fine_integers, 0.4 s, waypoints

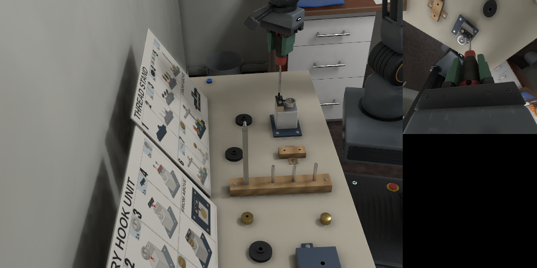R 379 222 251, 0 3 -100, 86 -50 -1, 32. Base. Camera 289 1244 807, 24 -74 -63, -97 -24 -8
37923,22198,25056,-27000,-15532,-319,3158,0,0,0

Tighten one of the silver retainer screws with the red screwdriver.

37923,22198,25856,-26202,-17057,-345,2186,2,1,3
